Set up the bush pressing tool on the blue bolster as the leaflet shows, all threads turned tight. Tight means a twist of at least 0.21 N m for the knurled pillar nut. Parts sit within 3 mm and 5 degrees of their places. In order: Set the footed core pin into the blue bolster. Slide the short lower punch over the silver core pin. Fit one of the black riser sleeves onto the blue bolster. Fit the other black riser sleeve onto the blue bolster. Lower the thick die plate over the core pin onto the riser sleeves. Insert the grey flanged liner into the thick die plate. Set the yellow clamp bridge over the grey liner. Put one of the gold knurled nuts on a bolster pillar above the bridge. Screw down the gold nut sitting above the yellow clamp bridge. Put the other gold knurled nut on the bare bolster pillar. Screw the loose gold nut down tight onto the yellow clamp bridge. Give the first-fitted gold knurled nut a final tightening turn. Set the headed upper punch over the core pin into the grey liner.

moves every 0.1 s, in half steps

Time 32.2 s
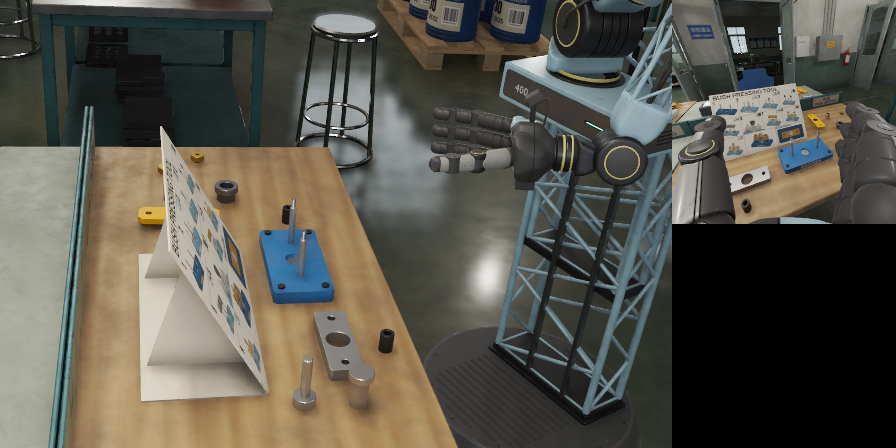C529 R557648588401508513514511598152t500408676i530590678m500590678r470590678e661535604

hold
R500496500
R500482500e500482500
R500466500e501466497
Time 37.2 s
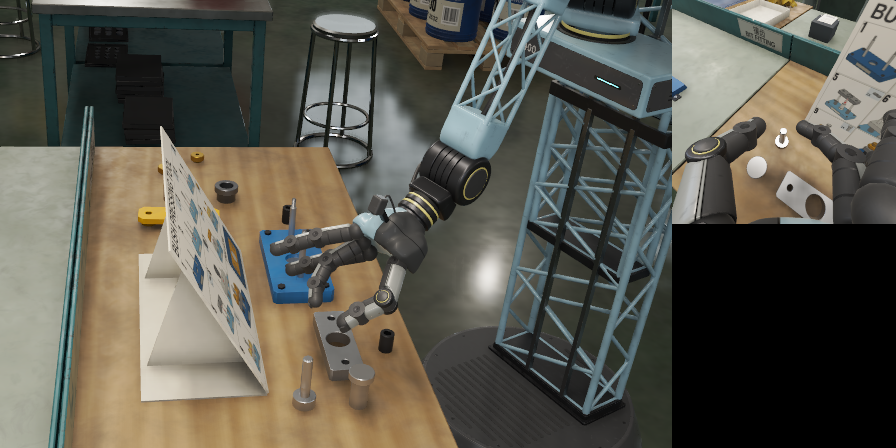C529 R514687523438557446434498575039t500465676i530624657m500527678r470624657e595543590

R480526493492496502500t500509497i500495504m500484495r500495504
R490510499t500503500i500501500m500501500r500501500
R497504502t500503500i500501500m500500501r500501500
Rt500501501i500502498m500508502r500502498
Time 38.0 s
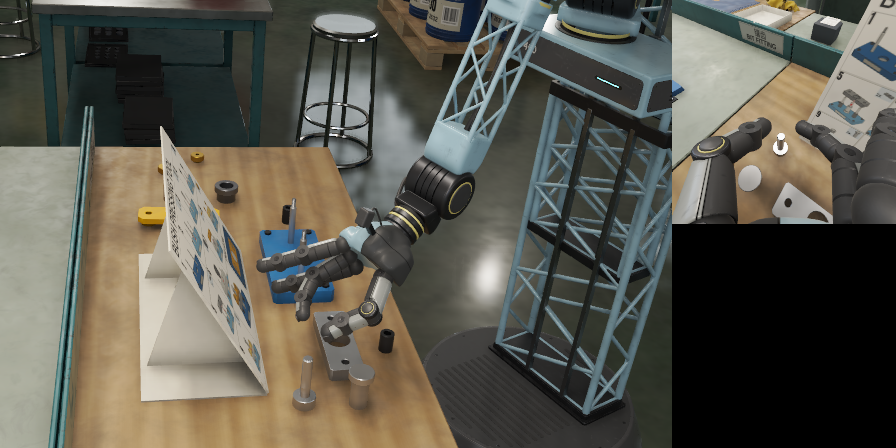C529 R511691522438554443433500574032t500471676i530622659m500526678r470622659e590548590

Ri500502498r500502498
hold
Ri500501499r500501499
hold
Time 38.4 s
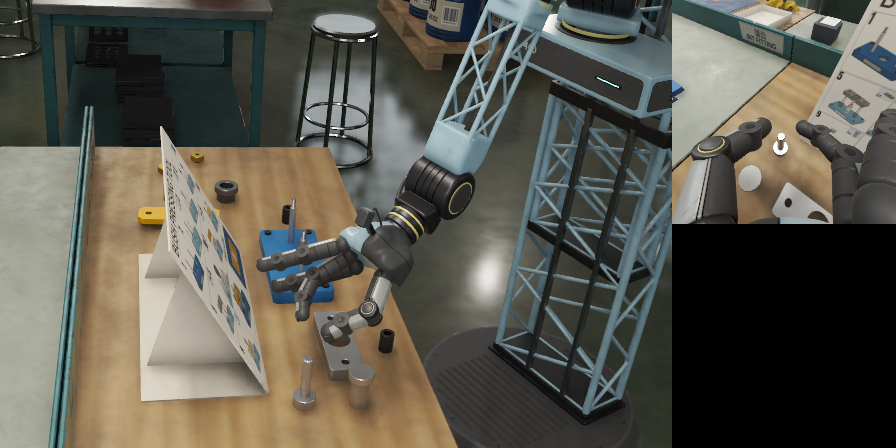C529 R511691522438554443432500574033t500471676i530623659m500527678r470623659e590548590

R499506498
R495520496
R493534492
R491544489
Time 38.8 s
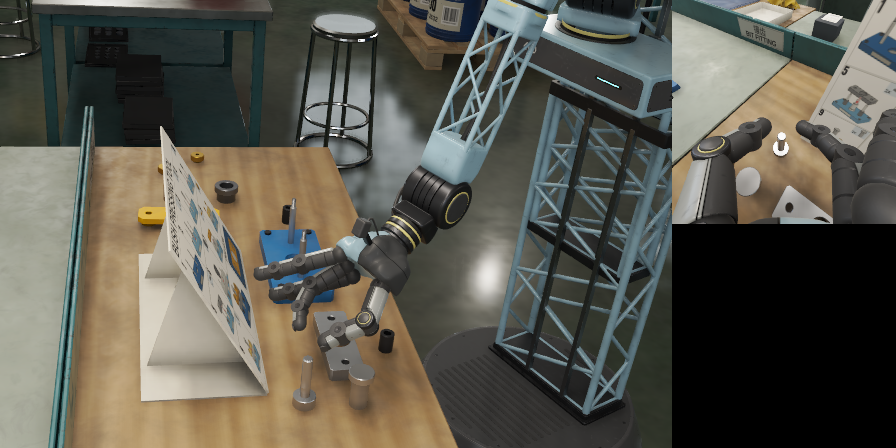C529 R510695521438554443433500574033t500471676i530623658m500527678r470623658e589551589

R493546492
R495542496e493540488
R498538501e496534489
R500536500e495530491
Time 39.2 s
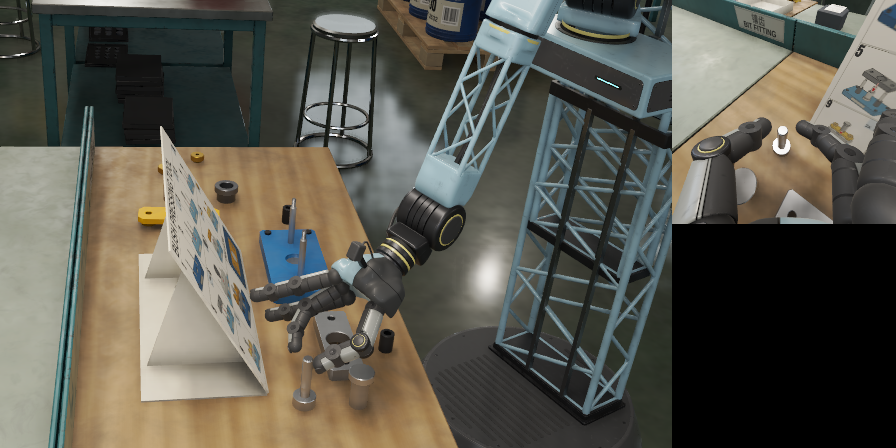C529 R509704520438555444433500574033t500471676i530623658m500527678r470623658e587560586

R500532500e493530492
R501528502e496526493
R501516502e498514497
R500508500e499508498
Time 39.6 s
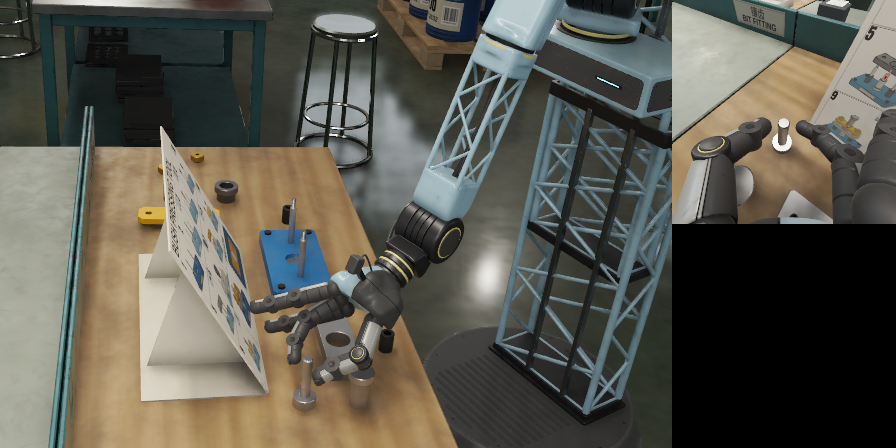C529 R509710520438554443432500574033t500471676i530623658m500527678r470623658e586565585

R500504500e500502500
Re500500500
R501500502
hold
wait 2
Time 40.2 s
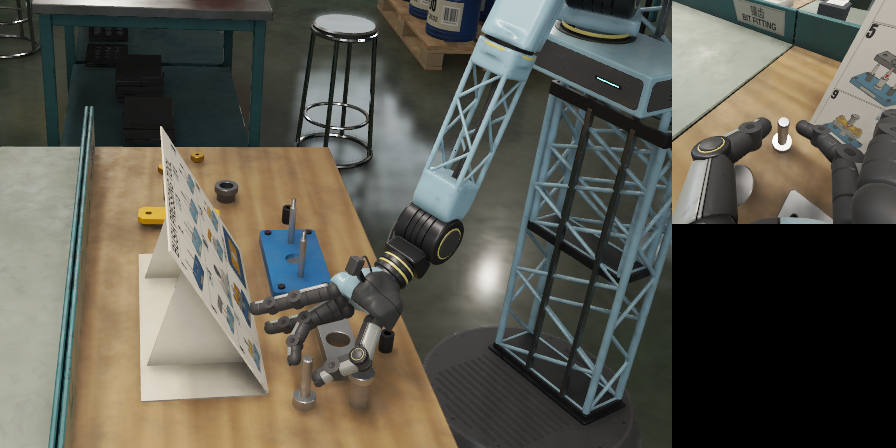C529 R509710520438554443432500574033t500471676i530623658m500527678r470623658e586565585

Rt500503500m500496500
Rt500504500m500494500
Rt500504500
Rt500504500m500494499
Rt500504500m500494500
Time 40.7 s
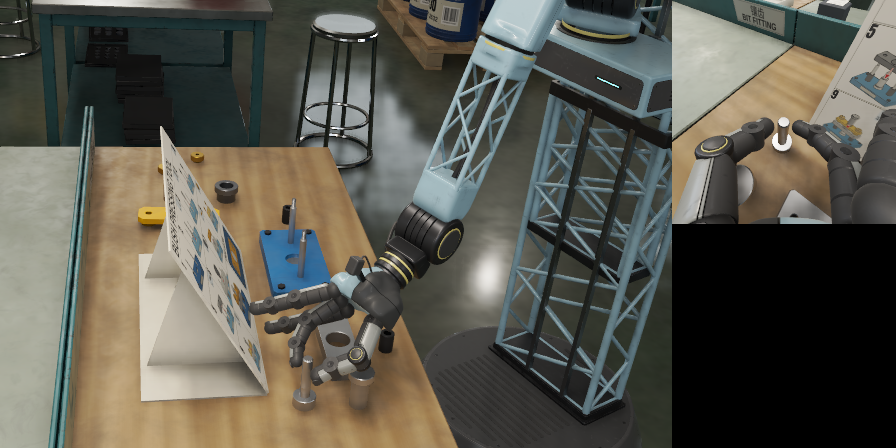C529 R509710520438554443432500574022t500475676i530623658m500521678r470623658e586565585

Rt500504500m500495500
Rt500504500m500495500
Rt500504500m500495500
Rt500504501m500499500
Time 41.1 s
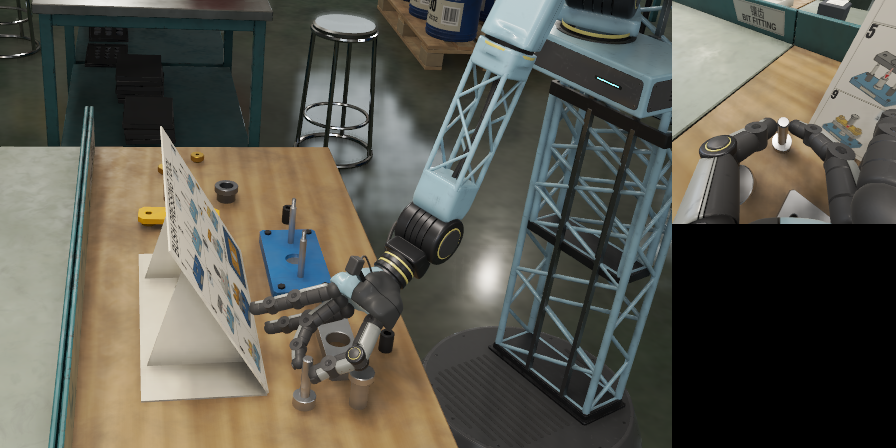C529 R509710520438554443432500574013t500479676i530623658m500516679r470623658e586565585

Rt500503499i500501499m500493497r500501499
Rt500512495i500498502m500479490r500498502
Rt500520490i500494505m500467482r500494505
R500490500t500523489i500491507m500464480r500491507
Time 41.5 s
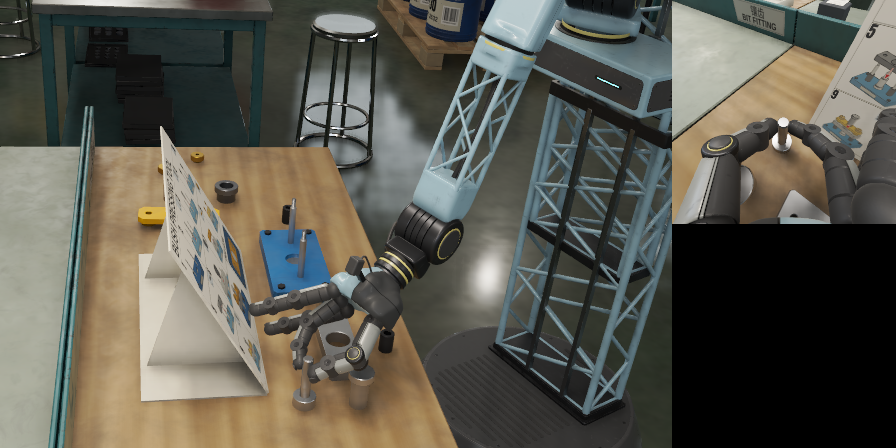C529 R509710520438554443432500574010t500481676i530622660m500514678r470622660e586565585

R500472500i500491507r500491507
R498454517500496500500i500492506r500492506
R497442548500492500500i500492505r500492505e477438536
R491444578499486498500i500494504r500494504e459432553
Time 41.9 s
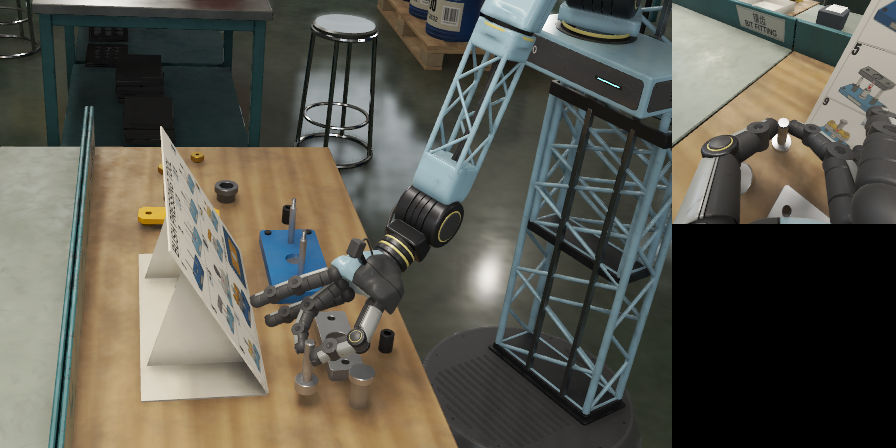C529 R509702524439555442431499572009t500481675i530610669m500514677r470610669e585557589

R489448595499480498500i500494503r500495503
R488456605500478500500i500494503r500494503
R489456607500478500500
R490456606499478498500i500494503r500495502e443450578
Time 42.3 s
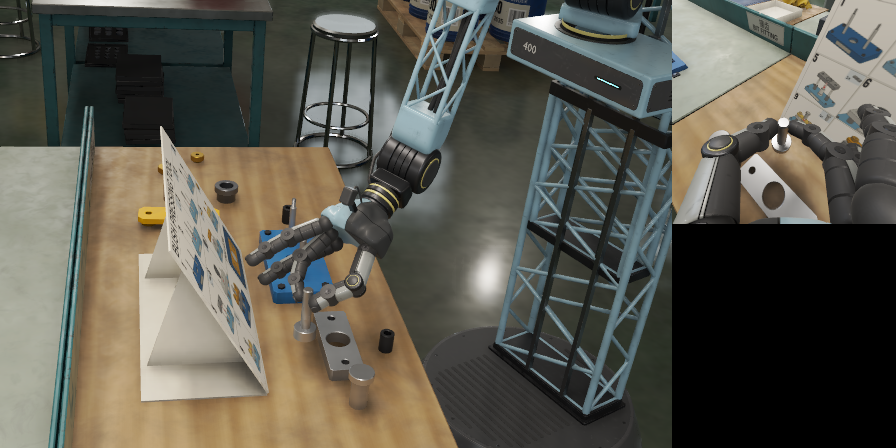C529 R507693544448555434421499562009t500481675i530602673m500514677r470602673e573544603

R490456606499478498500i500494503r500495502e448450579
R490458606499478498500i500494503r500494503e449456581
R489458607500476500500e453458584
R489456607500476500500e457460583
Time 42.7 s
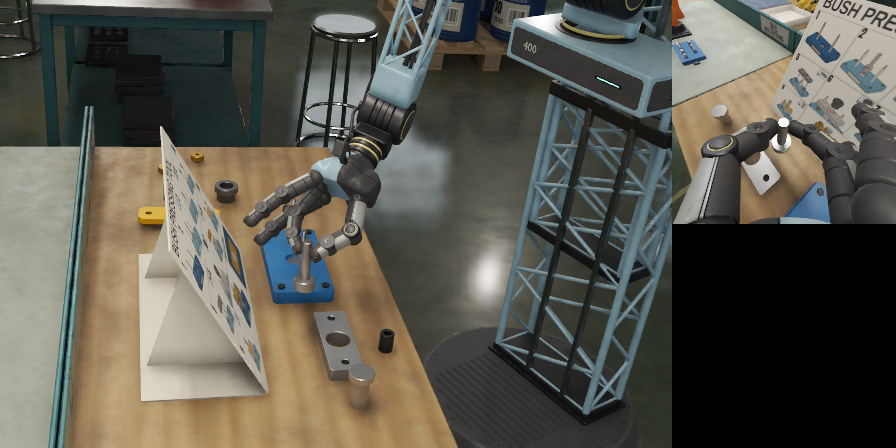C529 R505684566459555427413499549009t500481675i530596676m500514677r470596676e563535619

R489456607499478498500e462464583
R489456607499478498500e466466583
R490458609499478498500e470470581
R490458609499476498500e473472579
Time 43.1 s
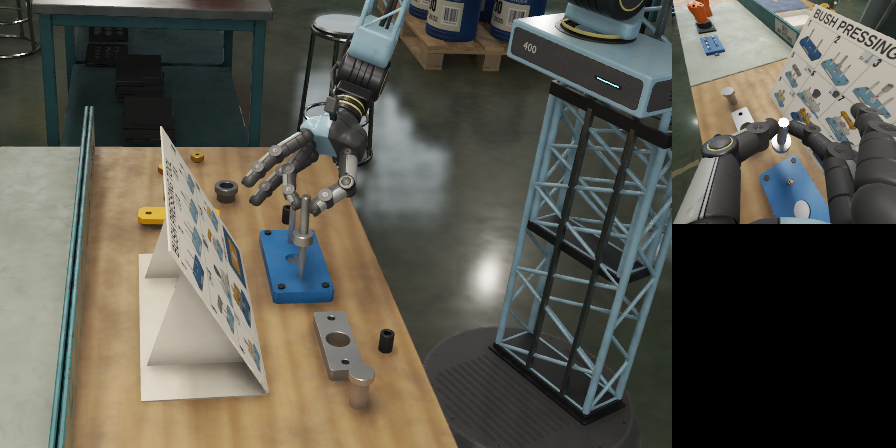C529 R503675587471555422406500535009t500481675i530596676m500514677r470595676e556527635

R490462609500476500500e475478574
R490484606500480500500e469498563
R491516599499482498500e455526550
R491550578499488498500
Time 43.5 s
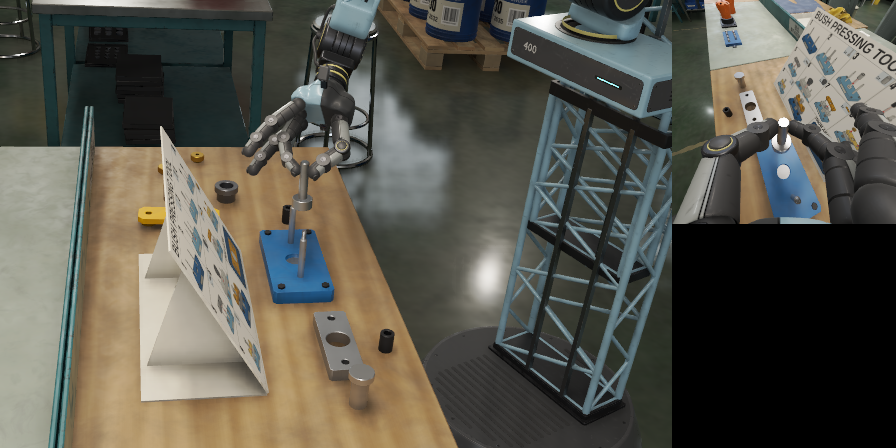C529 R501672609482555418402500521009t500481675i530596676m500514677r470595676e550526648

R495578549
R498586522
R501580506
R500568500
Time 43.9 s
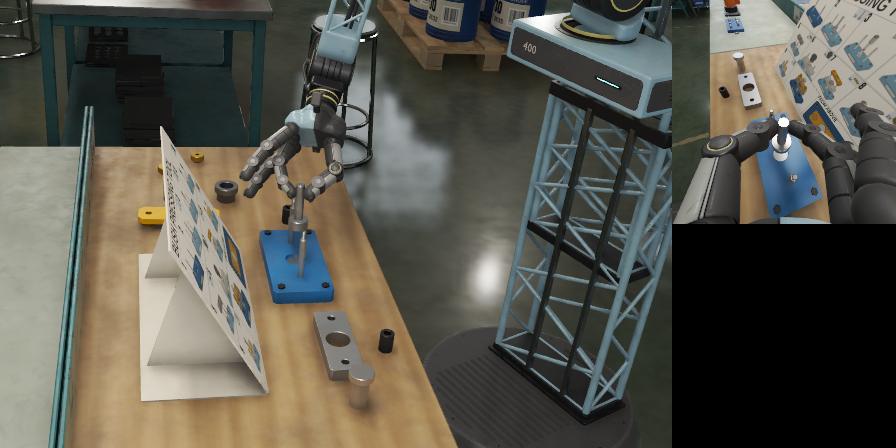C529 R500689615485554417402500519009t500481675i530596676m500514677r470595676e539541650

R501566502e472562491
R501554502
R501538502
R500518500
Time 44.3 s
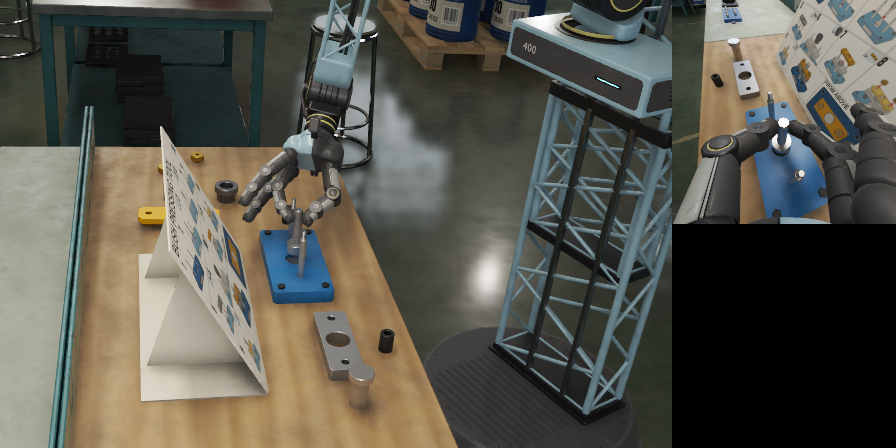C529 R501700615485554417402501519009t500481675i530596676m500514677r470595676e534552649

R501508502
R500504500
hold
hold
